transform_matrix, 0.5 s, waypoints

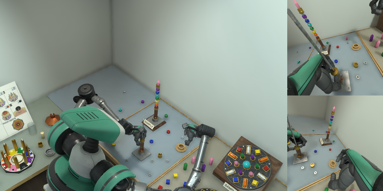R 585 -195 966, -22 22 -95, 70 71 0, 24, tips 17 20 106, 17 74 108, 6 44 74, -10 40 66, -21 40 59. L 460 4 868, 10 -30 -95, -94 -35 1, 13, tips 17 -27 106, 17 -66 108, 6 -44 74, -10 -40 66, -21 -39 59. Base. Camera -414 -885 2257, 54 55 -64, 74 -68 4
right matrix: -0.679 0.700 -0.223 0.585 0.663 0.714 0.224 -0.195 0.316 0.005 -0.949 0.966; gripper: 0.024; thumb: 0.017 0.020 0.106; index: 0.017 0.074 0.108; middle: 0.006 0.044 0.074; ring: -0.010 0.040 0.066; little: -0.021 0.040 0.059
left matrix: 0.333 -0.938 0.099 0.460 -0.889 -0.347 -0.300 0.004 0.316 0.012 -0.949 0.868; gripper: 0.013; thumb: 0.017 -0.027 0.106; index: 0.017 -0.066 0.108; middle: 0.006 -0.044 0.074; ring: -0.010 -0.040 0.066; little: -0.021 -0.039 0.059
base: 0.000 0.000 0.000

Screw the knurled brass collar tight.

right matrix: -0.679 0.700 -0.223 0.585 0.663 0.714 0.224 -0.195 0.316 0.004 -0.949 0.965; gripper: 0.025; thumb: 0.017 0.019 0.107; little: -0.021 0.040 0.060
left matrix: -0.249 -0.963 -0.098 0.458 -0.916 0.267 -0.299 0.004 0.314 0.016 -0.949 0.866; gripper: 0.000; thumb: 0.018 -0.033 0.104; index: 0.019 -0.059 0.105; middle: 0.006 -0.043 0.071; ring: -0.010 -0.041 0.063; little: -0.021 -0.039 0.057
